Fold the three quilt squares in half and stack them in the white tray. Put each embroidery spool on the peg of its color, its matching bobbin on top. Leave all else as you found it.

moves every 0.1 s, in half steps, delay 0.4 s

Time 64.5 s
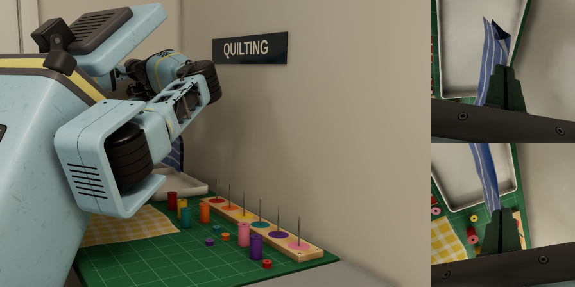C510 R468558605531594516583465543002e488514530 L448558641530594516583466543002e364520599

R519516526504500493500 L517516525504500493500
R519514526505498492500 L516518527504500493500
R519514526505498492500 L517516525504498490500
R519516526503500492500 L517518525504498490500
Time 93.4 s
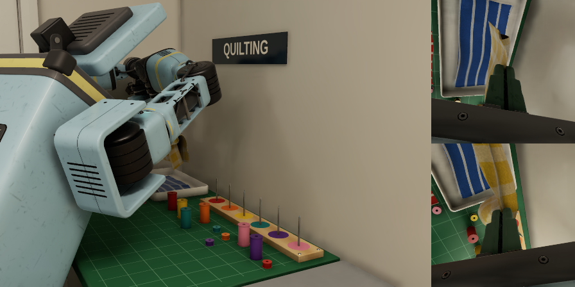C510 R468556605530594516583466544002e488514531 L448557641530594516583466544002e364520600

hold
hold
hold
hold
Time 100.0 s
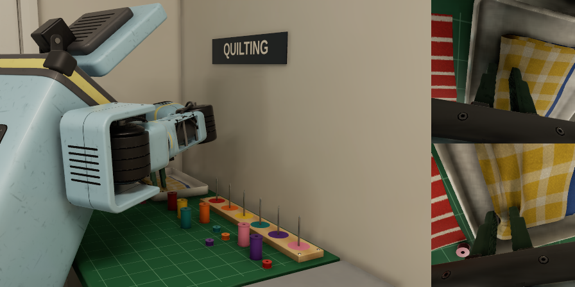C510 R454601607512599506588487546018e486540537 L434601644512599506588487546018e360540604

R497498498 L497498498
hold
hold
hold
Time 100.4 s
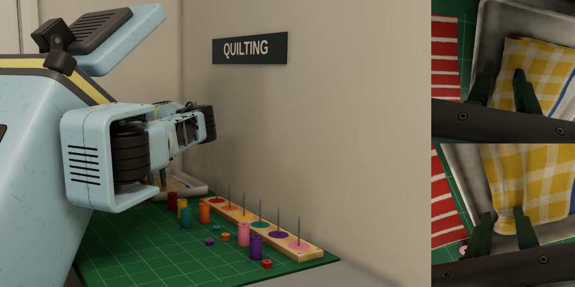C510 R453601606511599506588488546028e486540537 L433600643510599505588489546028e360540604

R500492500 L501492498501500503500
R498482499499500502500 L501484498
R499474497498500503500 L500474496498500503500
R502468497498500503500 L500466496497500505500e510476495
R503464495497500505500 L500464496497500505500
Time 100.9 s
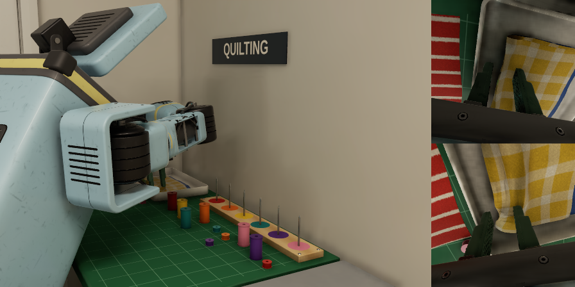C510 R453600606509599505588490546028e486540537 L432600643510599505588489546028e360539604

R500464496 L500466496498500503500
R499474497498500503500 L500474496498500503500
R499484497 L501482498
hold
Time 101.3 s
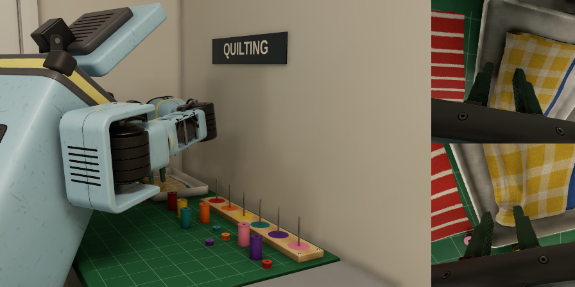C510 R453595605508600504588492547028e487538537 L432595642507600504588492546028e362536604

hold
hold
hold
B499500501
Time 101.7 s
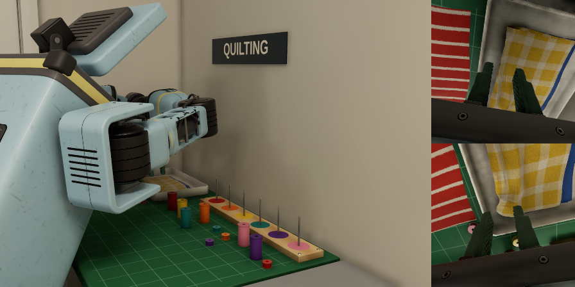C510 R453589604505600502588495547028e487535536 L433589641505600502588495547028e363533603

B497499501
B494498502
B493497503
B492496504
B491496504
B491497504
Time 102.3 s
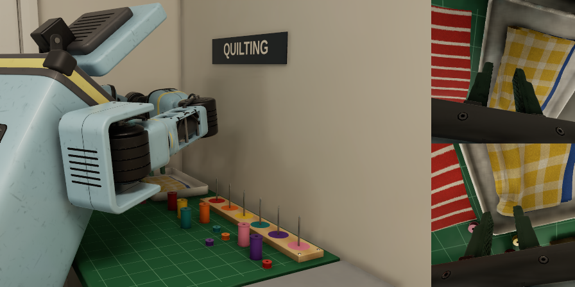C510 R453589604505600502588495547028e487535536 L432589641505600502588495547028e363533602

B492497503
B493497503
B494498503
B496499502
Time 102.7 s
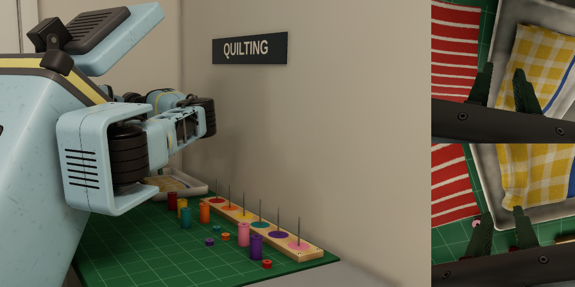C510 R451589601505600502588495548028e486535533 L430589638505600502588495548028e361533598

hold
hold
hold
hold
